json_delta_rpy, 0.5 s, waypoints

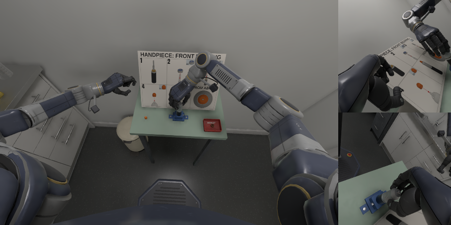R 499 -30 116, 0 -1 -100, -51 86 -1, 19, tips 14 30 123, 21 65 125, 4 63 125, -12 61 122, -28 63 109. L 560 202 162, 37 -60 -70, -37 60 -71, 16, tips 17 -25 107, 17 -69 108, 6 -44 74, -10 -40 66, -21 -39 60. Base. Head 3 58. Camera 104 4 692, 52 2 -85, 5 -100 0

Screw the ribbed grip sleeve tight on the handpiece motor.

{"right": {"position": {"x": -1.5, "y": 0.3, "z": -0.3}, "rotation": {"roll": 0.4, "pitch": -0.1, "yaw": -58.7}, "grip": 0.05, "thumb": {"thumb_x": 3.1, "thumb_y": 14.5, "thumb_z": -4.2}, "index": {"index_x": 0.0, "index_y": -10.0, "index_z": -2.0}, "middle": {"middle_x": 0.2, "middle_y": -3.0, "middle_z": -0.8}, "ring": {"ring_x": 0.0, "ring_y": -0.1, "ring_z": 0.0}, "little": {"little_x": 0.0, "little_y": -1.0, "little_z": 0.0}}, "left": {"position": {"x": -0.5, "y": 0.8, "z": 0.1}, "rotation": {"roll": 0.3, "pitch": 0.1, "yaw": 0.3}, "grip": 0.18, "thumb": {"thumb_x": 0.5, "thumb_y": -0.2, "thumb_z": 0.0}, "index": {"index_x": 0.0, "index_y": -0.1, "index_z": 0.0}, "middle": {"middle_x": 0.0, "middle_y": 0.0, "middle_z": 0.1}, "ring": {"ring_x": -0.1, "ring_y": 0.1, "ring_z": 0.0}, "little": {"little_x": -0.6, "little_y": -0.1, "little_z": -0.5}}, "base": {"forward": 0.3, "left": -0.4, "turn_left": 0.0}}
